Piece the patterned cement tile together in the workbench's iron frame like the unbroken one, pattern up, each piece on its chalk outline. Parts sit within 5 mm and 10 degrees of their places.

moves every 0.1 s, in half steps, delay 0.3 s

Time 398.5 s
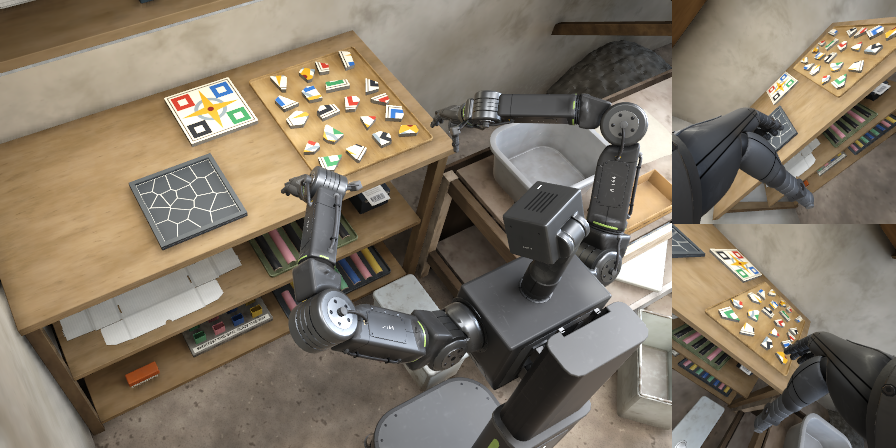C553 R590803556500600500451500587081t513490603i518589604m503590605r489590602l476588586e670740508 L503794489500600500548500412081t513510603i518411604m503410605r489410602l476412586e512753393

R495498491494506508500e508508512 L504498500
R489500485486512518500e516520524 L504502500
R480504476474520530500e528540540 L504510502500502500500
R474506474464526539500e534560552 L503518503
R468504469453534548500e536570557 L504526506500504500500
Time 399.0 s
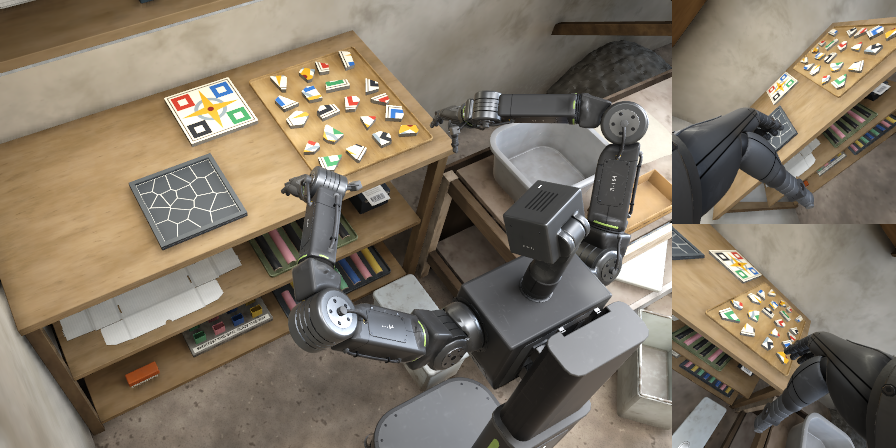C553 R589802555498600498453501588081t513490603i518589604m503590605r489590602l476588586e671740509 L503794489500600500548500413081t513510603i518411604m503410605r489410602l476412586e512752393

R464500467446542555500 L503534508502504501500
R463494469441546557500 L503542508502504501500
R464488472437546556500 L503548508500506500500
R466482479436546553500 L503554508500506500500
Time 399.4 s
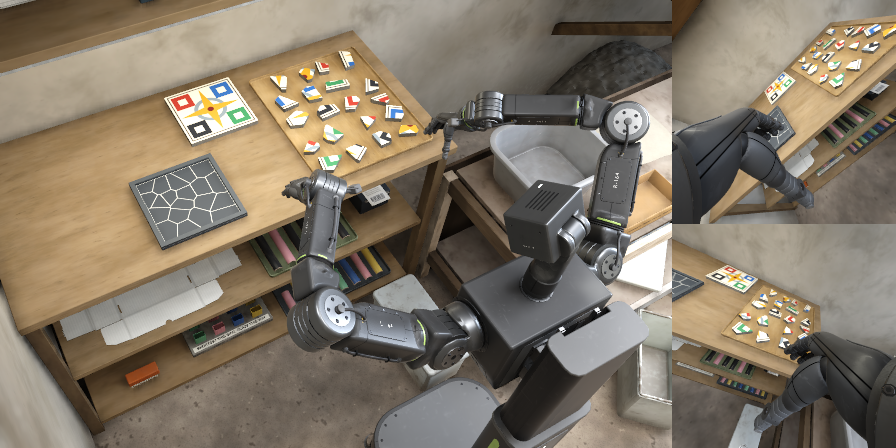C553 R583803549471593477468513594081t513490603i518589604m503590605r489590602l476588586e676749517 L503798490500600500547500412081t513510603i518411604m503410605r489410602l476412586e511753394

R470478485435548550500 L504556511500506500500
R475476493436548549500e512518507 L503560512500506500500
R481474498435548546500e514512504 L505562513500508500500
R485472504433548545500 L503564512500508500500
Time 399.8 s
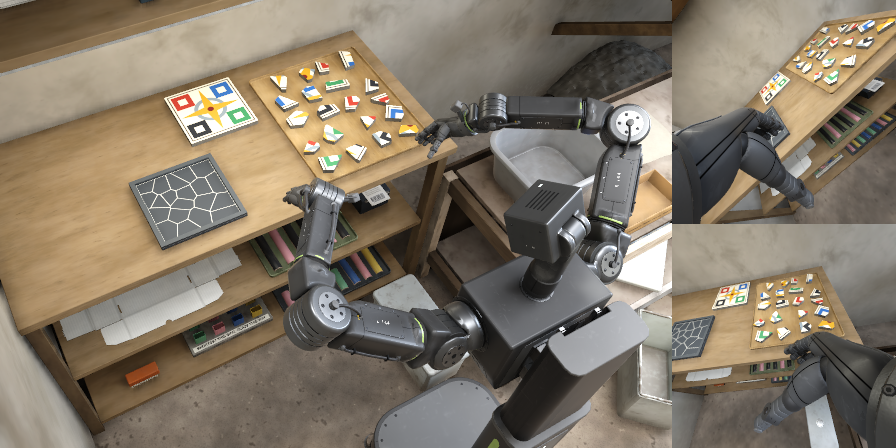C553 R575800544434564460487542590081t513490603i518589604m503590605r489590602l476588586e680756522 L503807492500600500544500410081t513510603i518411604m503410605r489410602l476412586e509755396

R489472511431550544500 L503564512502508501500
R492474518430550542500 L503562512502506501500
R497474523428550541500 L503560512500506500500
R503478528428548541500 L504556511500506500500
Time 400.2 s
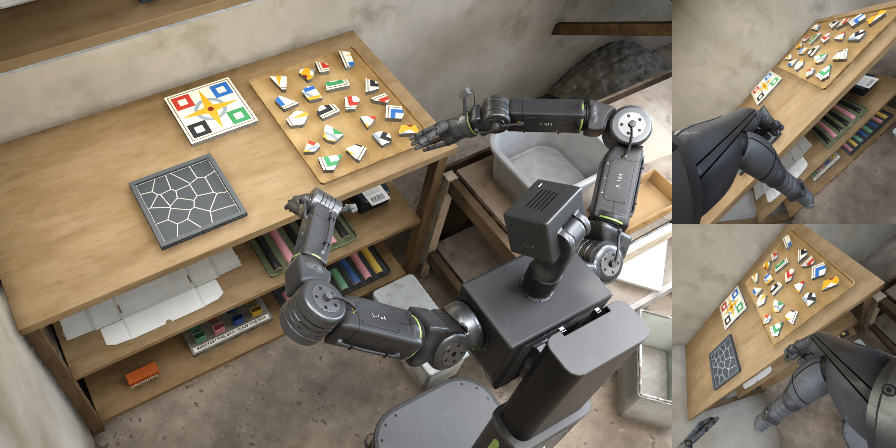C553 R570795545409525466495574567081t513490603i518589604m503590605r489590602l476588586e683758523 L504819495500600500540500408081t513510603i518411604m503410605r489410602l476412586e507757399

R508480532429548539500 L504552511500506500500
R512486533430548537500 L503548508502506501500
R515488535430546537500 L503542508
R520494539428548536500 L502534505500504500500
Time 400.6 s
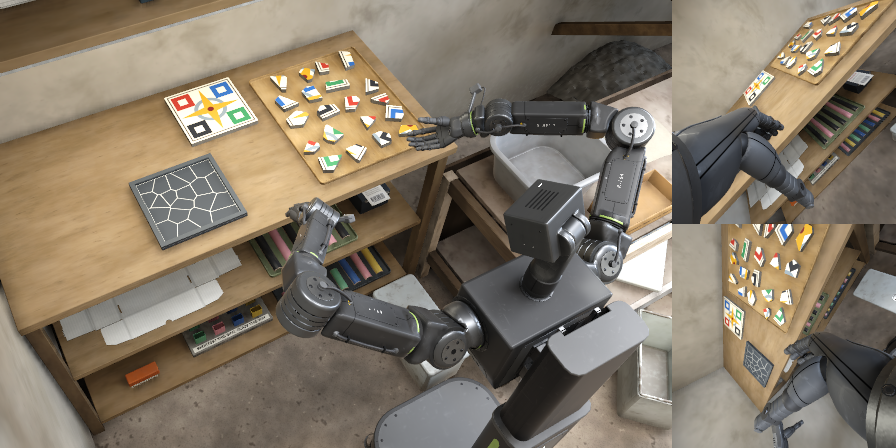C553 R569789550401490493488594531081t513490603i518589604m503590605r489590602l476588586e685759522 L504830497500600500536500407081t513510603i518411604m503410605r489410602l476412586e505759405

R526498542425548538500 L502526505
R529504543425548538500 L503518503500502500500
R532510542428546536500 L502512501
R536516542428548536500
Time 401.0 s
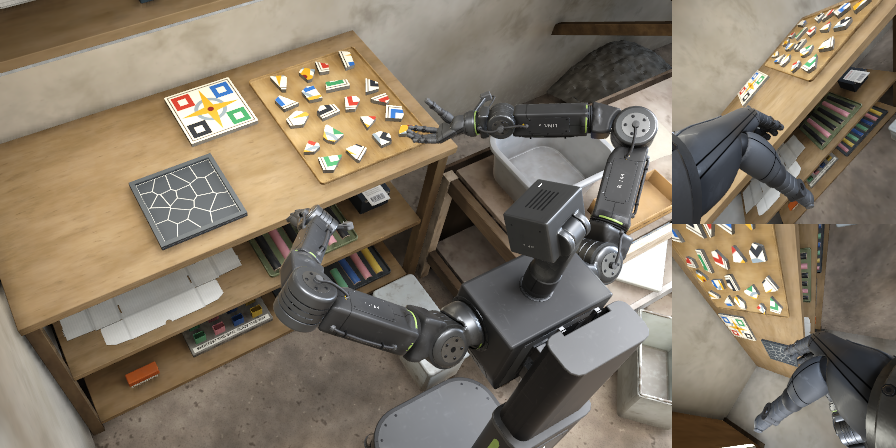C553 R572787559409473531470595493081t513490603i518589604m503590605r489590602l476588586e686757521 L504838499500600500533500406081t513510603i518411604m503410605r489410602l476412586e504761409

R539520541425548538500e504502500
R543526538425548538500e506506501
R544532534428548536500e508508501
R546536530428548536500e509512504
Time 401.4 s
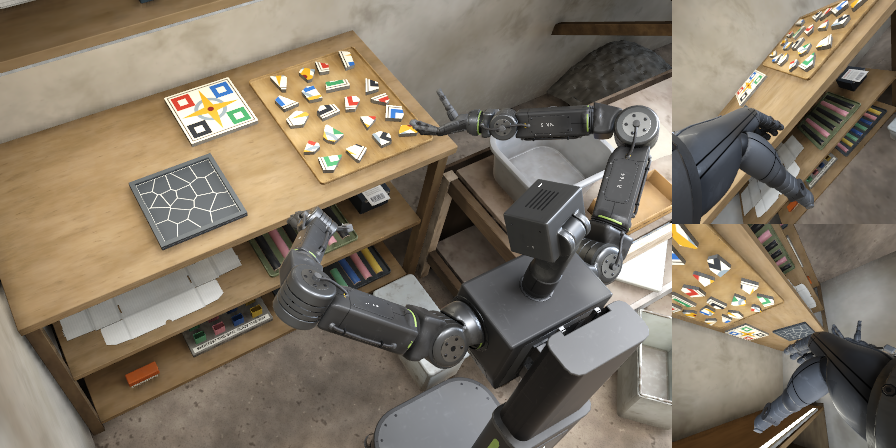C553 R578789568430478568443574465081t513490603i518589604m503590605r489590602l476588586e686755519 L504840500500600500533500405081t513510603i518411604m503410605r489410602l476412586e503762410

R546540529428550536500e518526510
R548544525430550537500e526540516
R550548519430550535500e532552518
R551552513430550535500e535564519
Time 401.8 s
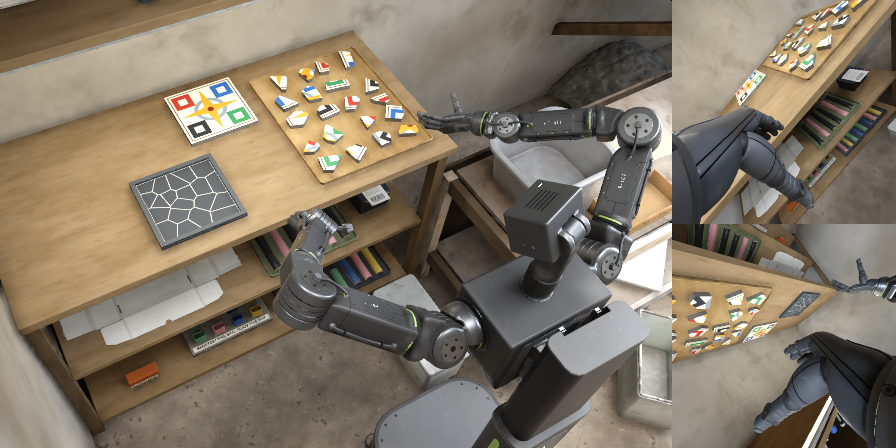C553 R587796575457503590417539459081t513490603i518589604m503590605r489590602l476588586e688756519 L504840500500600500533500406081t513510603i518411604m503410605r489410602l476412586e503763410

R551556509430552535500e538574518
R551560502430554535500e536584518
R553560499431556534500e532572512
R553560492433558534500e522550505
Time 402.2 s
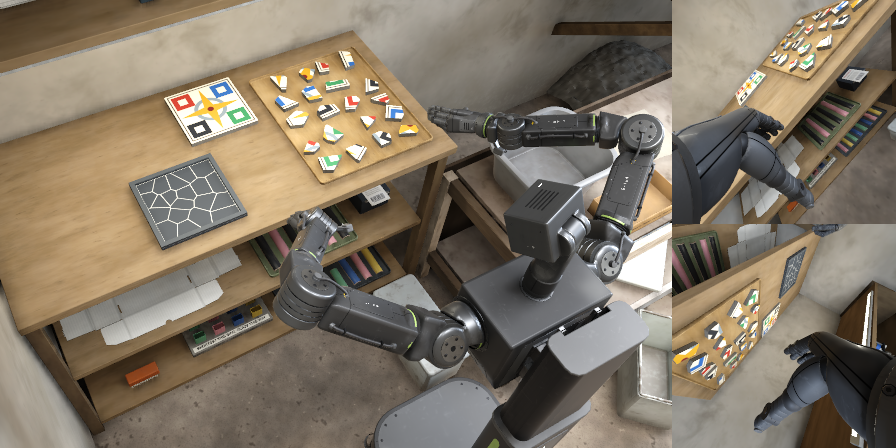C553 R596806579482537591402504479081t513490603i518589604m503590605r489590602l476588586e694764522 L504840500500600500533500406081t513510603i518411604m503410605r489410602l476412586e503762410

R551560487434558533500
R551562478435560531500 L501500498
R550562474435562531500
R548562469435564529500
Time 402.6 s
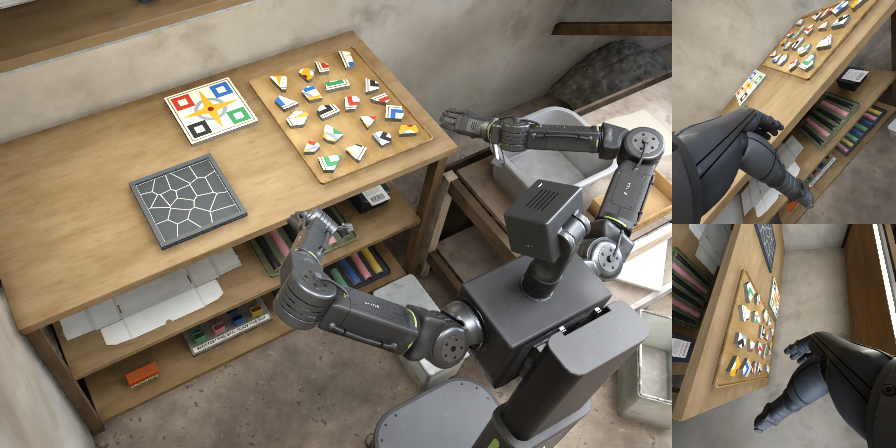C553 R606819578500571570403482518081t513490603i518589604m503590605r489590602l476588586e700777524 L504840500500600500533500406081t513510603i518411604m503410605r489410602l476412586e503763410

R547558466439564526500
R539550465446558520500e508508497
R535542465452550516500
R526532470463540510500
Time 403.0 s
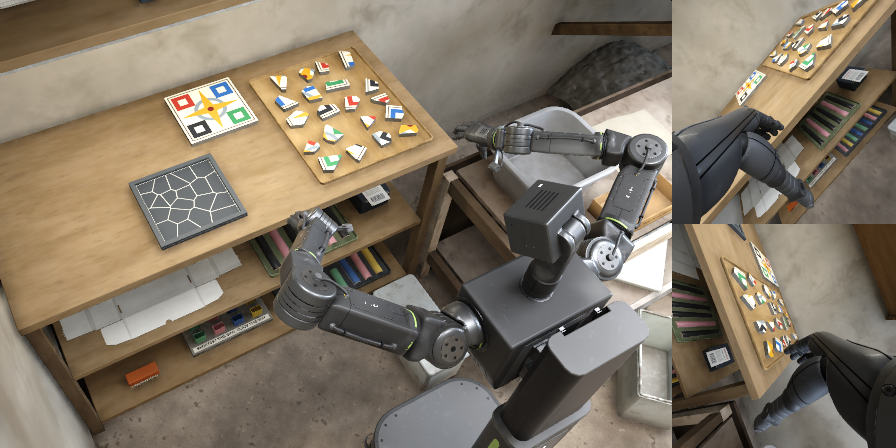C553 R615831573504594534423482561081t513490603i518589604m503590605r489590602l476588586e703782523 L504840500500600500533500406081t513510603i518411604m503410605r489410602l476412586e503763410

R521522476473530508500
R513512486485518504500
R505504493493508501500
hold
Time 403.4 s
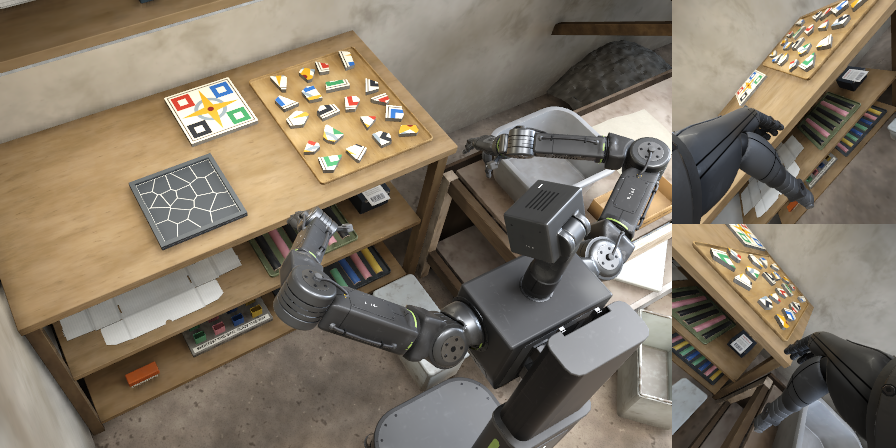C553 R621839566501600505447496585081t513490603i518589604m503590605r489590602l476588586e705784522 L504840500500600500533500406081t513510603i518411604m503410605r489410602l476412586e503763410

hold
hold
hold
hold
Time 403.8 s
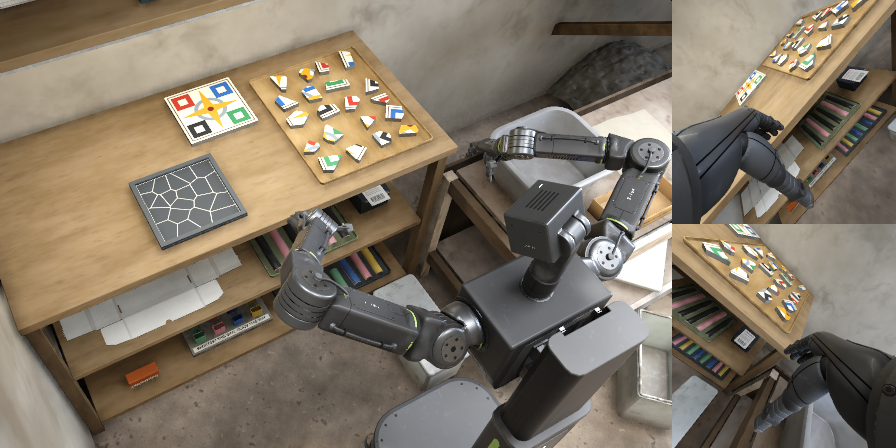C553 R622840565500600500452500587081t513490603i518589604m503590605r489590602l476588586e706785522 L504840500500600500533500406081t513510603i518411604m503410605r489410602l476412586e503763410

L502498496
R502496496
L502498496
hold
hold
L501498498
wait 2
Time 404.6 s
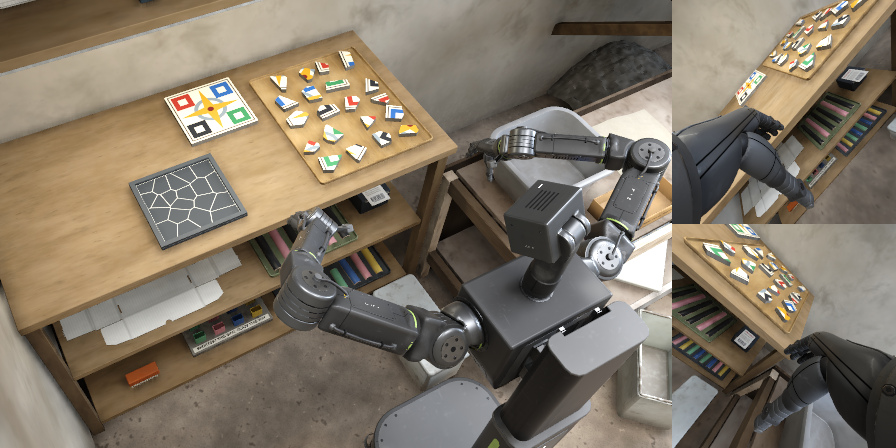C553 R622840565500600500451500587081t513490603i518589604m503590605r489590602l476588586e706784522 L504840499500600500533500406081t513510603i518411604m503410605r489410602l476412586e503763410

Li501500500r500507501l500501501
Lm501500500r500532497l501517506
Li502500500m502500500r501553476l505544499
Lr502547460l506553476
Lr501524458l504536460
hold
Lr500500493l500499485
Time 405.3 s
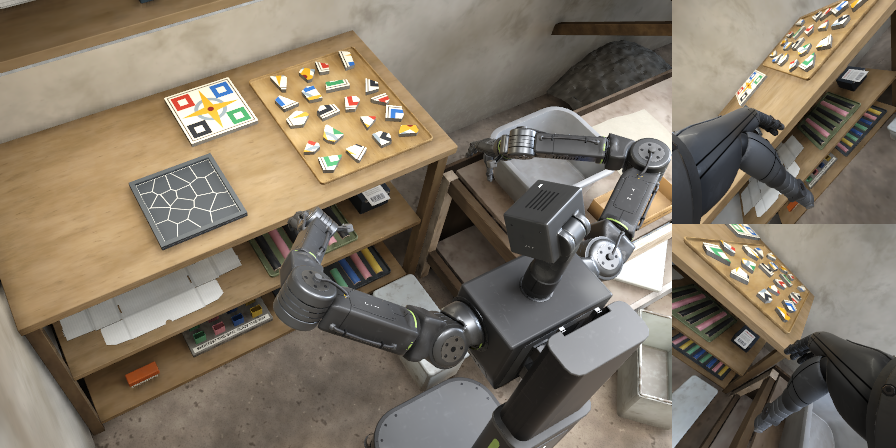C553 R622840565500600500451500587081t513490603i518589604m503590605r489590602l476588586e706784522 L504840499500600500533500406081t513510603i519411604m505410605r491454591l480443590e503763410

Lr501500498l500500496
Lr501500498l501500498 B499503497
Lr500500498 B496511488
B491522475
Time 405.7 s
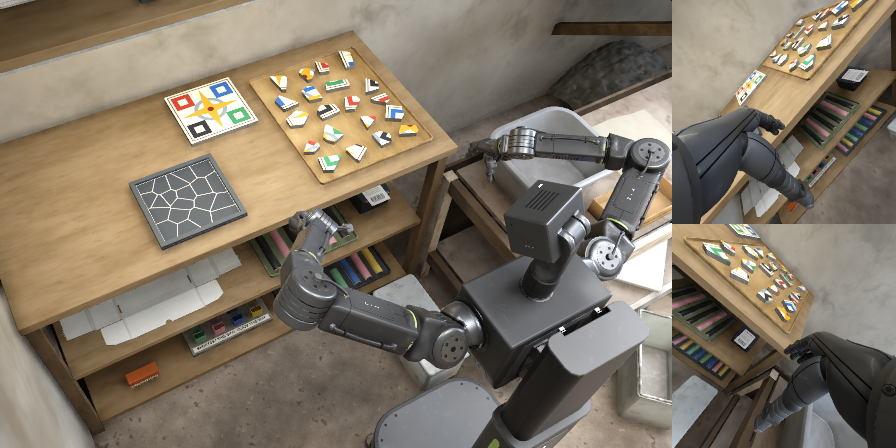C553 R622840565500600500451500587081t513490603i518589604m503590605r489590602l476588586e706784522 L504840499500600500533500406081t513511603i520411604m505410605r491466558l482467552e503763410

Ll500500499 B486533462
B483543452
R498496495 B481551444
B480557438
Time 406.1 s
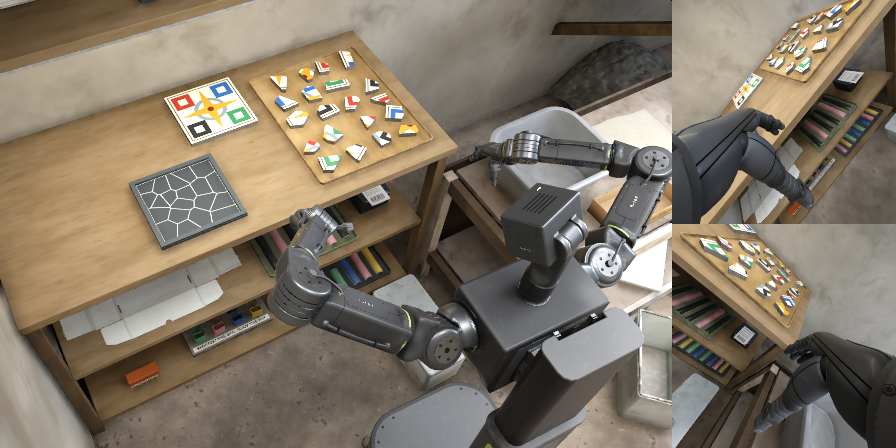C553 R626840560500600499456500590081t513490603i518589604m503590605r489590602l476588586e707784515 L505840501500600500528500404081t513511603i520411604m505410605r491466556l482467551e500763410

B479559435
B479558434
B480556437
B481551443
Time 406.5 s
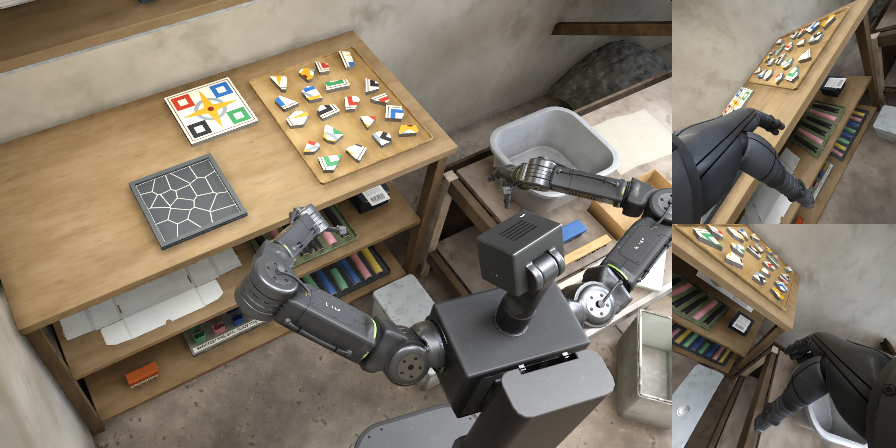C553 R634840539500600500473500596081t513490603i518589604m503590605r489590602l476588586e706784484 L504840502500600500510500401081t513511603i520411604m505410605r491467556l482467550e485763414

B483544452
B487534462
B491523473
B495512486
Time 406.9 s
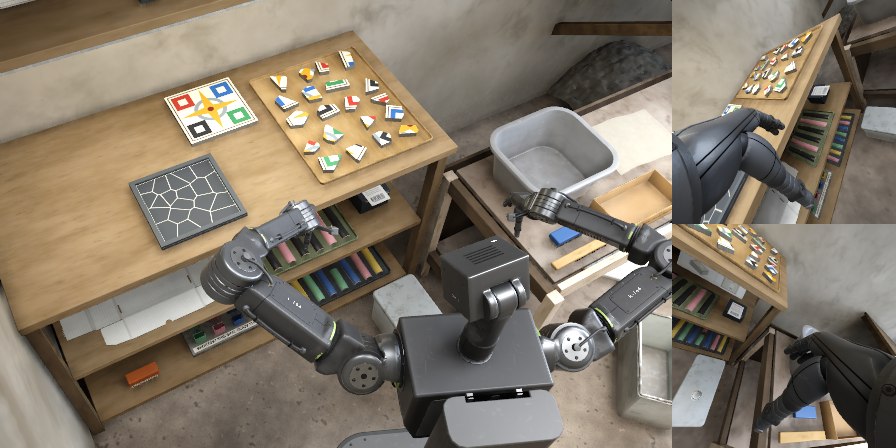C553 R638840517500600500491500600081t513490603i518589604m503590605r489590602l476588586e699785448 L504840505500600500492500400081t513511603i520411604m505410605r491467556l482467550e469763423

hold
hold
hold
hold
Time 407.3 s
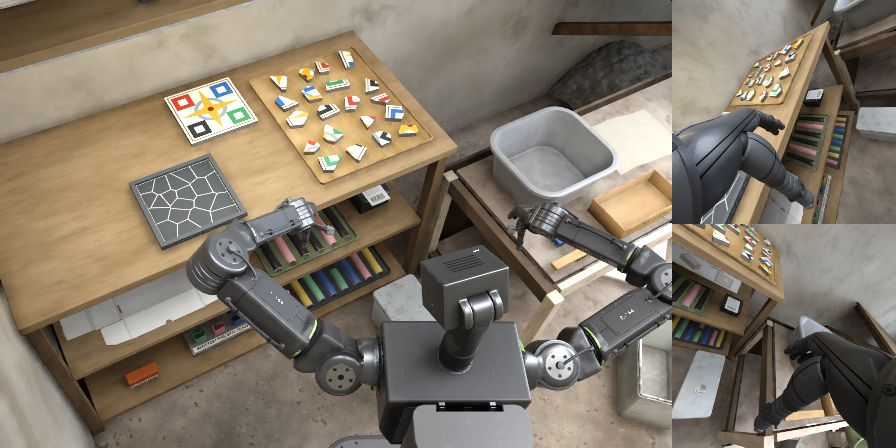C553 R639840509500600500498500600081t513490603i518589604m503590605r489590602l476588586e694785433 L504840506500600500485500401081t513511603i520411604m505410605r491467556l482467550e462763428

hold
hold
hold
hold
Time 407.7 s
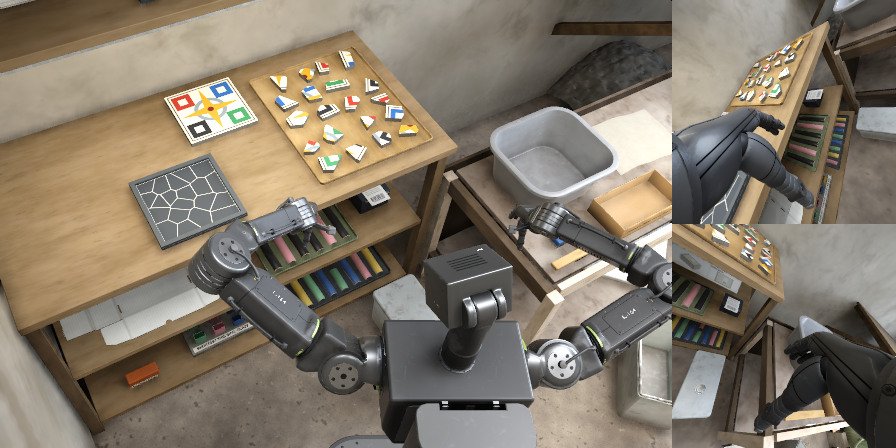C553 R639840509500600500497500600081t513490603i518589604m503590605r489590602l476588586e694785433 L504840506500600500485500401081t513511603i520411604m505410605r491467556l482467550e462763427

B501502498
B505506491
B509511482
B514517472
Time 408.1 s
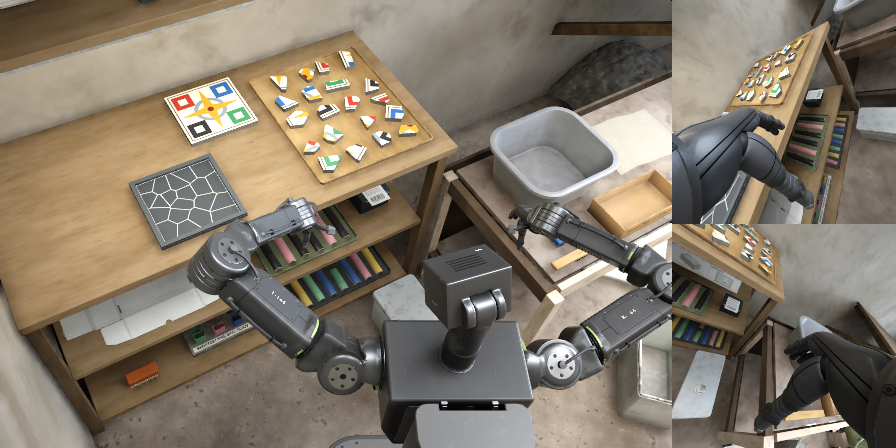C553 R639840509500600500498500600081t513490603i518589604m503590605r489590602l476588586e694785433 L504840506500600500485500401081t513511603i520411604m505410605r491467556l482467550e462763427

B519522464
B524527456
B527531448
B531535441
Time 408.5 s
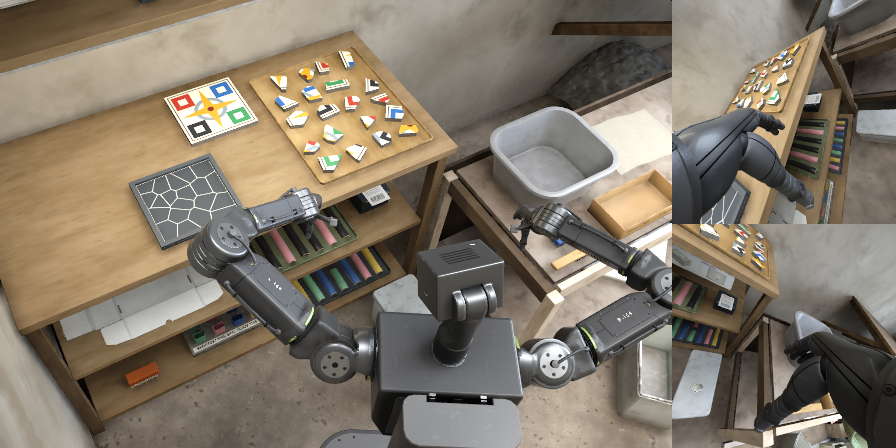C553 R642840509500600500504500600081t513490603i518589604m503590605r489590602l476588586e692784430 L507839515500600500479500402081t513511603i520411604m505410605r491467556l482467550e460763437

B534539436
B537542431
B540544426
B542546423
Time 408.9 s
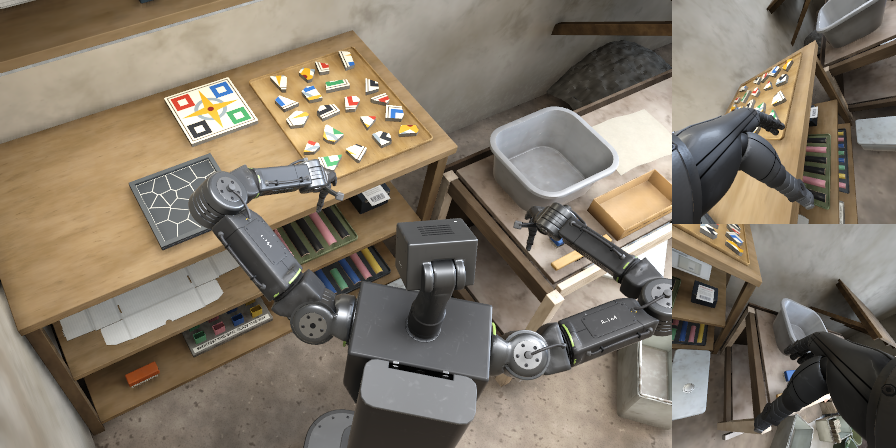C553 R649840509500600500520500598081t513490603i518589604m503590605r489590602l476588586e685785423 L517840537500600500463500407081t513511603i520411604m505410605r491467556l482467550e457763465

B543547421
B543547419
B543547419
B543547421
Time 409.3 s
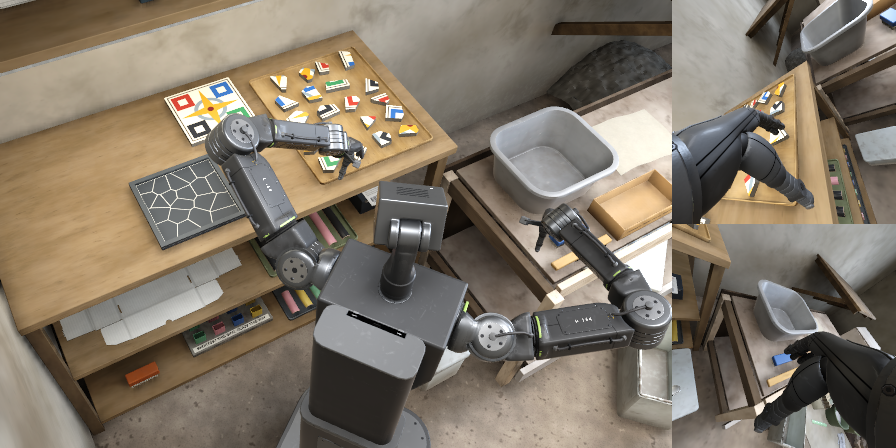C553 R657840507500600500542500591081t513490603i518589604m503590605r489590602l476588586e674785416 L535840564500600500443500418081t513511603i520411604m505410605r491467556l482467550e461763507

B542546423
B540544426
B538542430
B535539435
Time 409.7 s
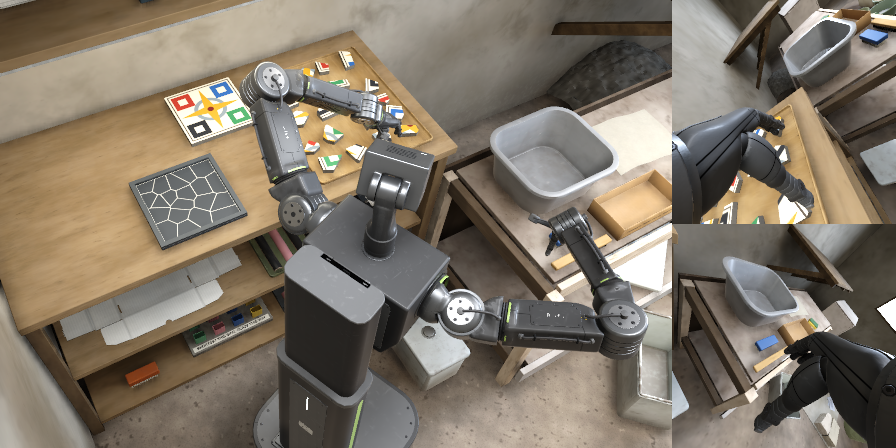C553 R666840503500600500563500578081t513490603i518589604m503590605r489590602l476588586e659785410 L561840588500600500424500434081t513511603i520411604m505410605r491467556l482467550e475763551

B531535441
B527531448
B523527455
B519522463
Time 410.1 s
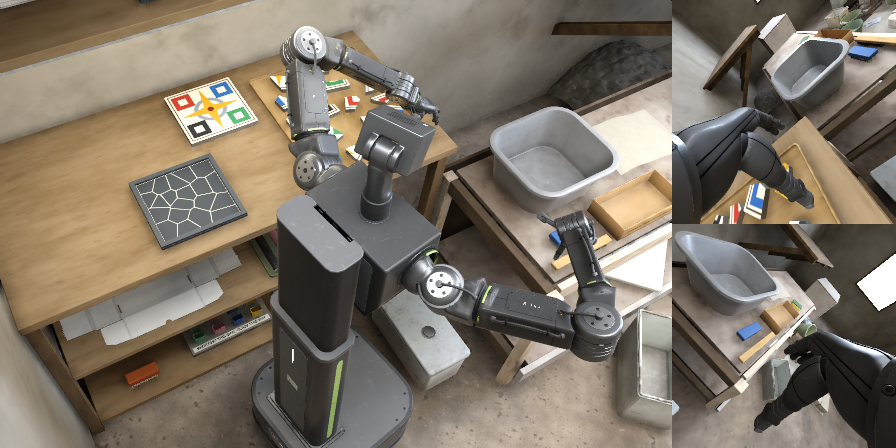C553 R672840498500600500578500563081t513490603i518589604m503590605r489590602l476588586e646785408 L588840603500600500412500452081t513511603i520411604m505410605r491467556l482467550e497763585

B514517472
B510512481
B505507490
hold
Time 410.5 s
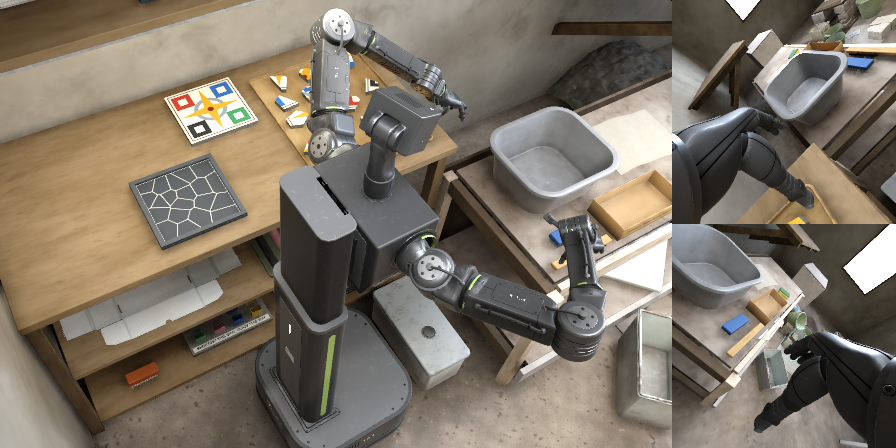C553 R676840494500600500585500552081t513490603i518589604m503590605r489590602l476588586e637785408 L606840609500600500407500463081t513511603i520411604m505410605r491467556l482467550e514763604

hold
hold
hold
hold
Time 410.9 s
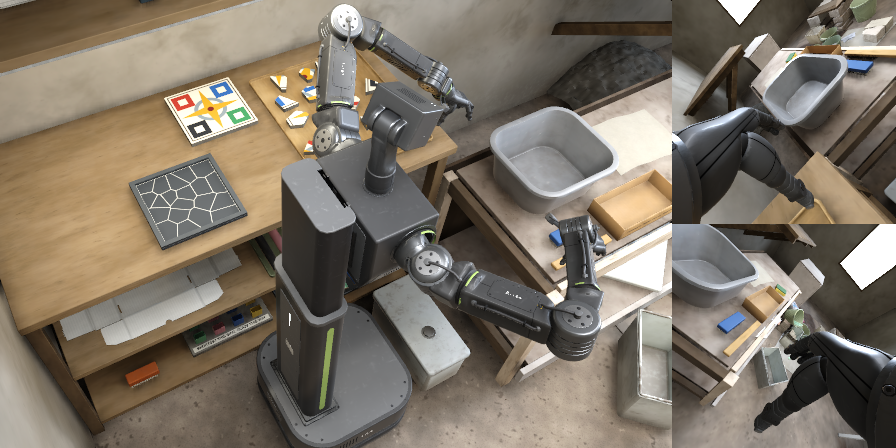C553 R676840493500600500587500550081t513490603i518589604m503590605r489590602l476588586e635785408 L609840610500600500406500466081t513511603i520411604m505410605r491467556l482467550e519763609

hold
hold
hold
hold
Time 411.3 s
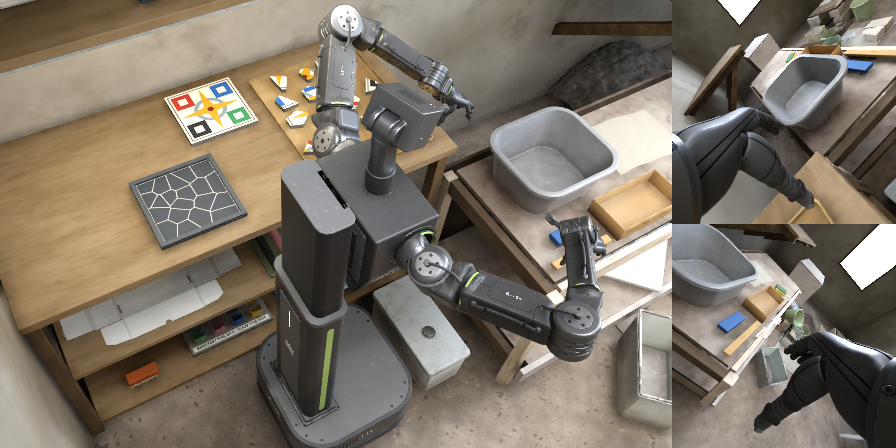C553 R677840493500600500587500550081t513490603i518589604m503590605r489590602l476588586e635785408 L609840610500600500406500466081t513511603i520411604m505410605r491467556l482467550e520763609

hold
L478502515502492501500t500495501i500508501m500506500
L455504533504482502500t500489501m500511500
L425506557506470502500t500492501m500511500
L405510575506460502500t500494500i500505500m500505500
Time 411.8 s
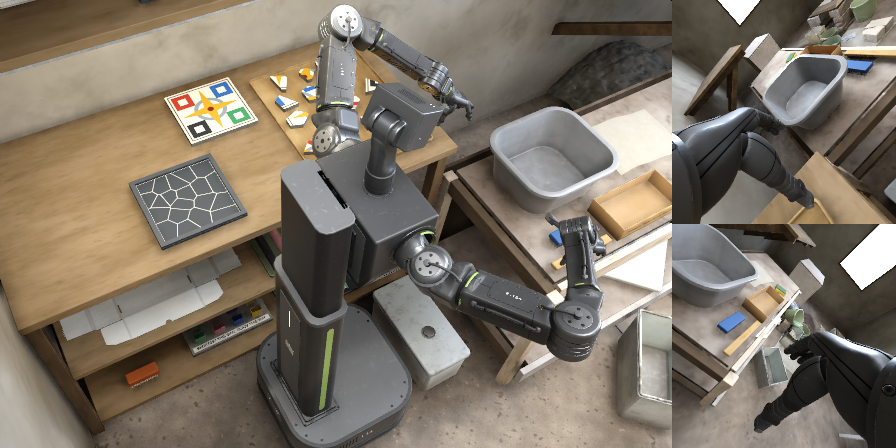C553 R676840493500600500587500550081t513490603i518589604m503590605r489590602l476588586e635785408 L609840610500600500406500466081t513511603i520411604m505410605r491467556l482467550e520763609

L391512586507454503500t500496500i500503500m500502500r500500499
L388512589508452506500t500483501i500509501m500507500r500500498l500500499
L388512589508452508500t500496500i500502500m500502500r500500499l501500500e415554494
L389512587508454508500t500502500l501500500e428536486
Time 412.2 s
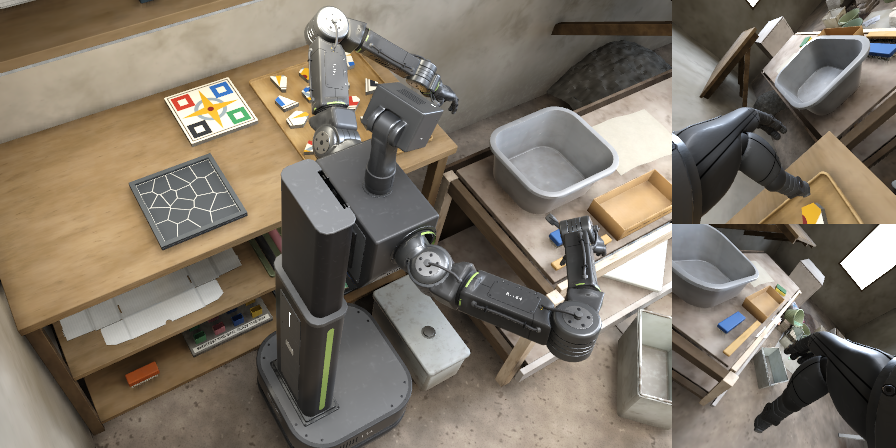C553 R676840493500600500587500550081t513490603i518589604m503590605r489590602l476588586e635785408 L598841619499600503413500451068t513501605i520420605m505421605r491467556l482467550e508767610

L389514587507454509500i500497499m500497500r500500501l500500501e445504481
L388512589507452509500e466474477
L387512591507452509500i500499500m500499500
L385510590505452509500
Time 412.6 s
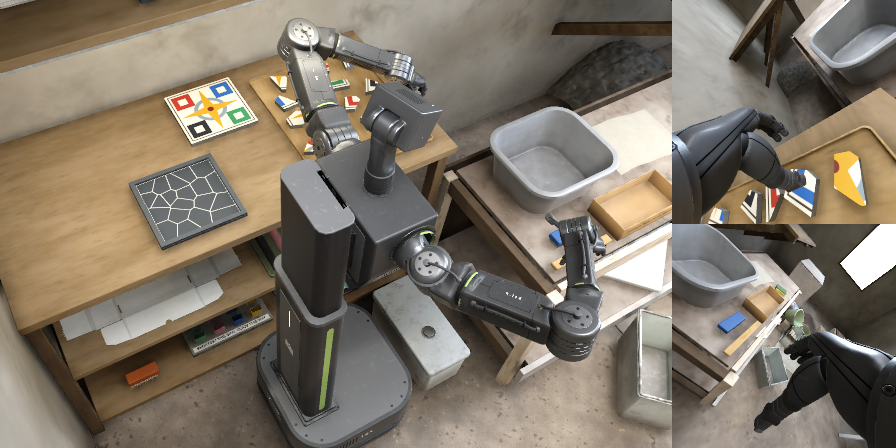C553 R676840493500600500587500550081t513490603i518589604m503590605r489590602l476588586e635785408 L578843635495600505431500428057t513494605i520425606m505424605r491467555l482467550e492777609

L385510590505452509500
L385510590504450511500
L387510591504452511500
L386512593504452511500
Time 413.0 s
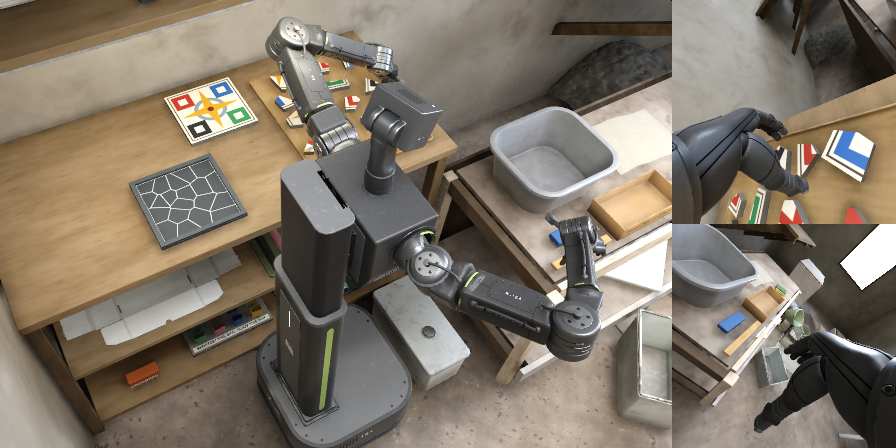C553 R676840493500600500587500550081t513490603i518589604m503590605r489590602l476588586e635785408 L558846651489599506454500411063t513498605i520423605m505423605r491467556l482467550e486772605

L386516593502452510500e508518512
L387524591502452510500e512532518
L396530584502456510500
L409532574502462510500
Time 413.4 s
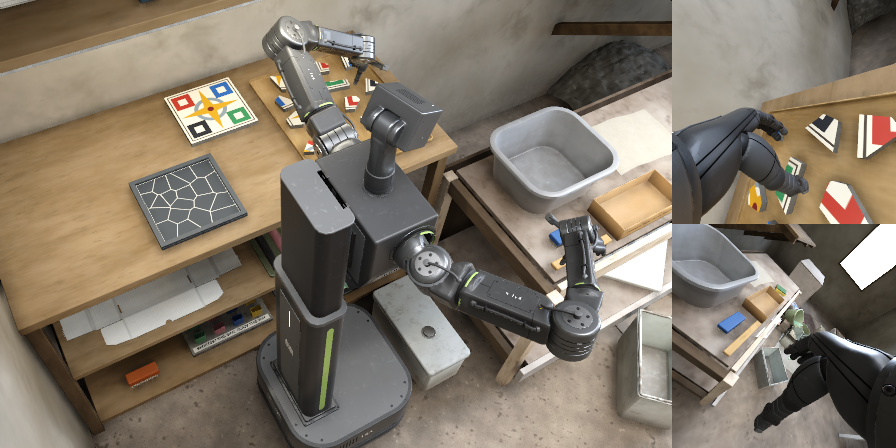C553 R676840493500600500587500550081t513490603i518589604m503590605r489590602l476588586e635785408 L538848667482598503483499402063t513498605i520423605m505423605r491467556l482467550e485771604

L428528556501470507500
L446522540500478504500
L467512521501486503500
L485504509
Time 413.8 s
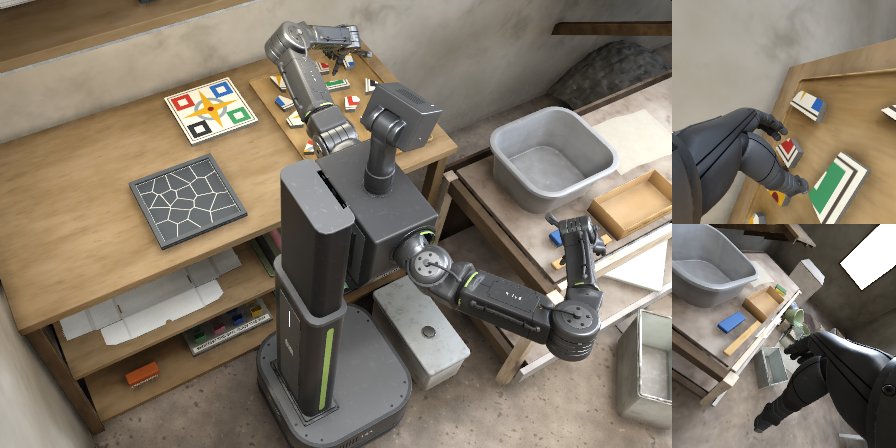C553 R676840493500600500587500550081t513490603i518589604m503590605r489590602l476588586e635785408 L519854682477597497510499400063t513498605i520423605m505423605r491467556l482467550e486778608

hold
hold
hold
hold
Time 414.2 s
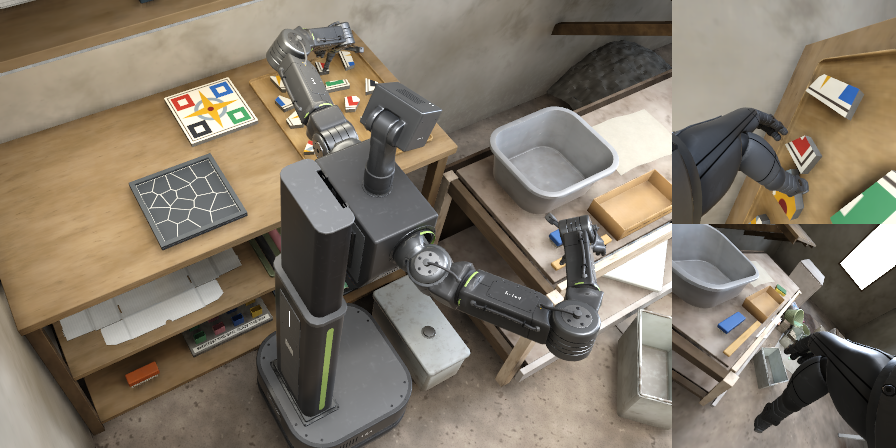C553 R676840493500600500587500550081t513490603i518589604m503590605r489590602l476588586e635785408 L512857688475597494520499402063t513498605i520423605m505423605r491467556l482467550e487785610

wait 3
L501502498t500497500i500505500m500505500
L502508501499502502500
L503512503t500497500i500505500m500505500
L503514503t500497500i500505500m500505500
L502518501502502501500t500497500i500505500m500505500
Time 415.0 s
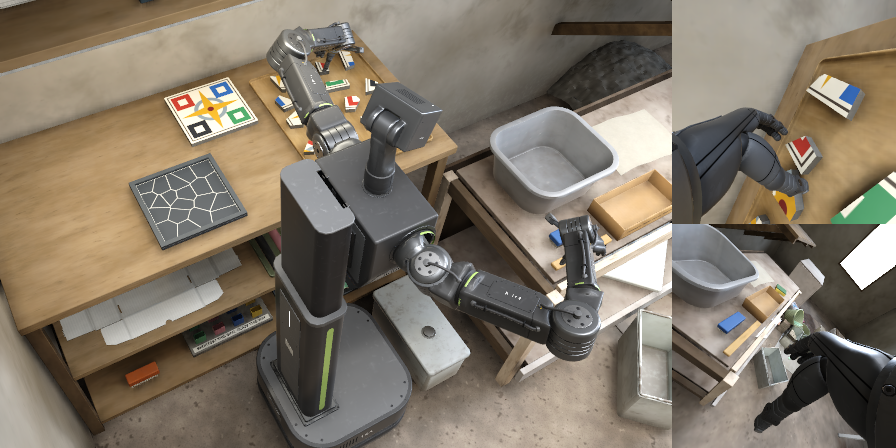C553 R676840493500600500587500550081t513490603i518589604m503590605r489590602l476588586e635785408 L512857688475597495520500402062t513498605i520424605m505423605r491467556l482467550e487785610

L501520498t500497500i500505500m500505500
L499516497t500497500i500505500m500505500
L499510497t500497500i500505500m500501500
Lt500496500i500505500
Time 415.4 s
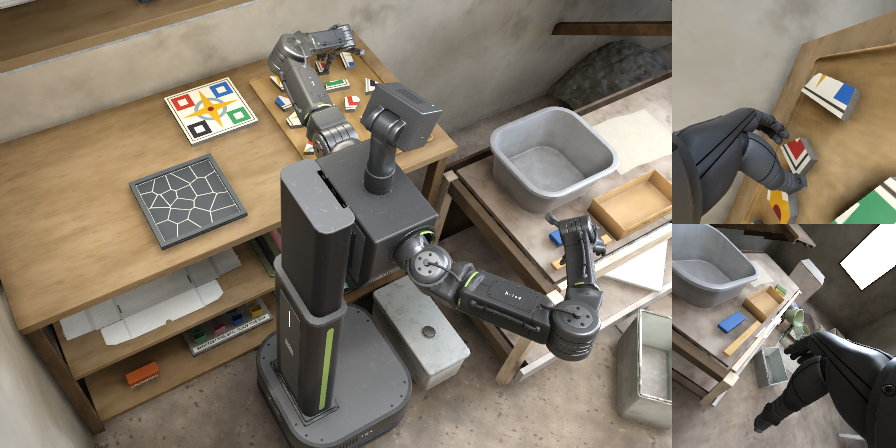C553 R676840493500600500587500550081t513490603i518589604m503590605r489590602l476588586e635785408 L513860689474596495519500402051t513494605i520431605m505430605r491467556l482467550e487790610

Li500505500m500499500
Lt500496500i500505500m500499500
Lt500501500i500505500
Lt500496500i500502500m500502500
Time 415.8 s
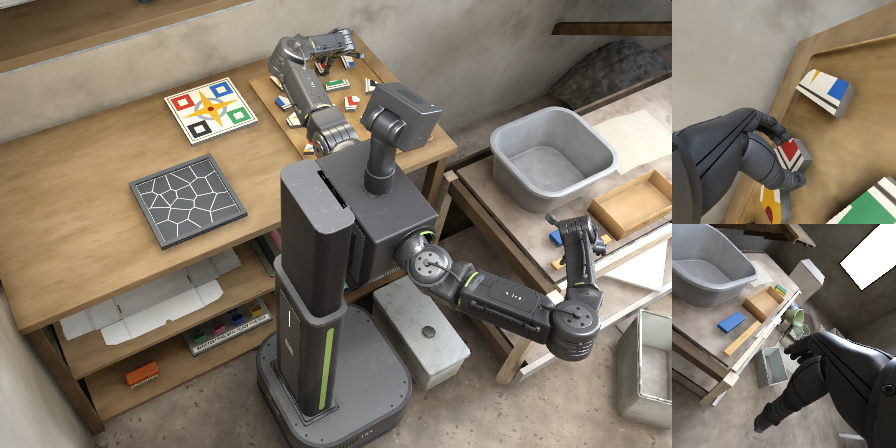C553 R676840493500600500587500550081t513490603i518589604m503590605r489590602l476588586e635785408 L513863689474596495519500402044t513491605i520436605m505433605r491467556l482467550e487792611

Lt501490499i500504499m500505499r500499498l501500498
Lt501483497i499505498m500508498r500500497
L499496497i499506498
L499486497t501484497i499509498m500508498r500500498l501500498
